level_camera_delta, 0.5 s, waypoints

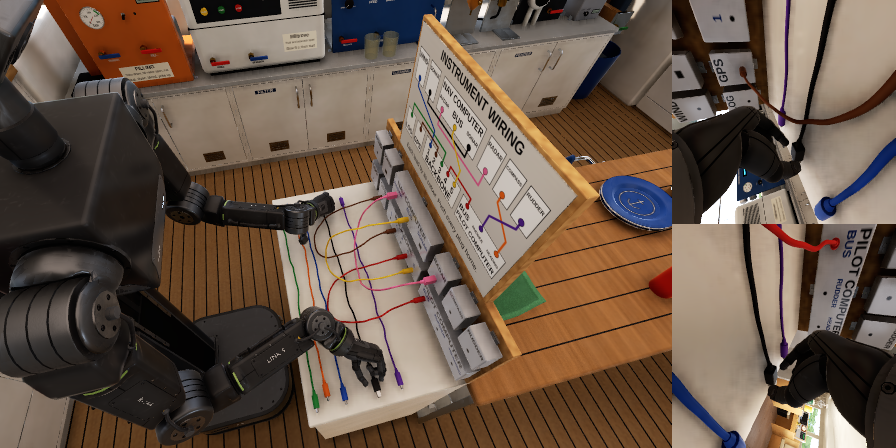R 81 837 145, 21 65 -72, 96 0 28, 15, tips 12 20 104, 12 58 105, 5 37 62, -9 33 56, -18 33 50. L -55 837 669, -22 65 73, -96 0 -29, 14, tips 13 -20 105, 13 -58 105, 5 -37 63, -8 -34 56, -18 -33 50. Base. Camera 1661, -1 82 58, 100 1 0

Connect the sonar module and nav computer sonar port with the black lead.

R501514501501499500501t500500500i500500500m500500499r500500500l500500500 L501514500500500500501t500500500i500499501m500500500r500500500l500500500 B500500500
